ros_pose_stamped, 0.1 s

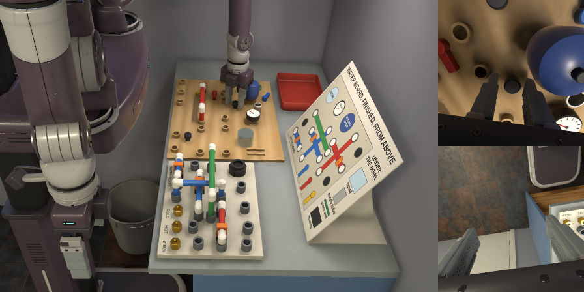R 94 -380 247, 0 0 -100, 0 100 0, 94. L 383 370 35, -1 0 -100, 86 -51 0, 36. Base. Camera 278 -832 828, 4 77 -63, 100 -2 4
right_pose: {position: {x: 0.0942, y: -0.3802, z: 0.2471}, orientation: {x: 0.000, y: -1.000, z: 0.000, w: 0.001}}
right_gripper: {position: 0.0940}
left_pose: {position: {x: 0.3828, y: 0.3700, z: 0.0352}, orientation: {x: -0.870, y: -0.494, z: 0.003, w: 0.000}}
left_gripper: {position: 0.0356}
base: {forward: 0.0000, left: 0.0000, turn_left: 0.000}

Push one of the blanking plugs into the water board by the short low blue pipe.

right_pose: {position: {x: 0.0942, y: -0.3803, z: 0.2471}, orientation: {x: 0.000, y: -1.000, z: 0.000, w: 0.001}}
left_pose: {position: {x: 0.3826, y: 0.3701, z: 0.0355}, orientation: {x: -0.870, y: -0.494, z: 0.003, w: 0.000}}
left_gripper: {position: 0.0000}
base: {forward: 0.0001, left: 0.0000, turn_left: 0.000}
